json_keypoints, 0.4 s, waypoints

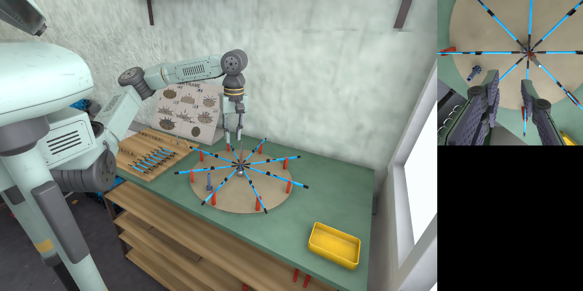R 639 -188 202, -1 0 -100, 70 -71 0, 28. Base. Camera 25 -530 562, 73 48 -50, 54 -84 -1
{"arm": {"points": [639.5, -187.9, 322.4, 621.9, -171.1, 202.4, 655.8, -205.4, 202.3]}, "base": [0.0, 0.0, 0.000]}

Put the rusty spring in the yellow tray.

{"arm": {"points": [681.6, -205.1, 317.7, 665.2, -188.2, 197.6, 699.1, -222.5, 197.8]}, "base": [-0.1, 0.0, 0.000]}
